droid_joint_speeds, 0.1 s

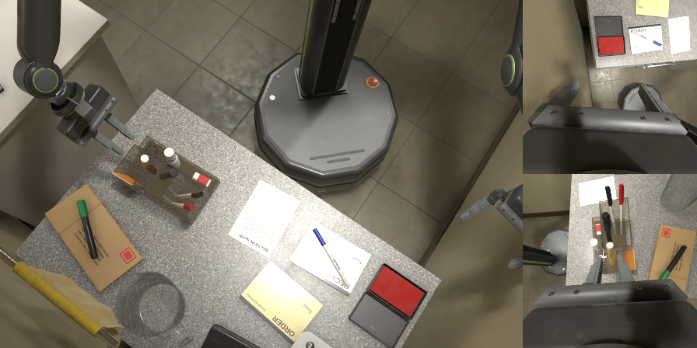R joints -33 81 82 132 -54 -92, 311 -579 159, 35 47 -81, 76 -65 -5, 26. L joints 45 0 75 26 -106 146, 630 71 218, 10 -38 -92, -82 -56 14, 110. Torso joints 828. Camera 723 -367 1106, -30 5 -95, 17 99 0

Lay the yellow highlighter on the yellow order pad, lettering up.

[0.42, -0.46, -0.06, -0.72, -0.17, 0.36, 0.76, 0.00, 0.00, -0.01, 0.00, 0.00, 0.00, 0.00, 0.001]
